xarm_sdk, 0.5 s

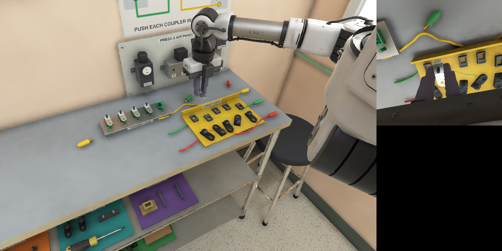R 736 5 95, 0 0 -100, 19 -98 0, 17. Base. Camera 134 255 561, 68 -24 -69, -30 -95 3
arm.set_servo_cartesian([736.3, 4.9, 95.3, 179.9, 0.1, 11.2])
arm.set_gripper_position(128)
base.move(0.0, 0.0, 0.0)

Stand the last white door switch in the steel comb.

arm.set_servo_cartesian([779.3, 127.9, 91.3, 179.6, 0.0, 11.7])
arm.set_gripper_position(0)
base.move(-0.1, -0.2, 0.0)
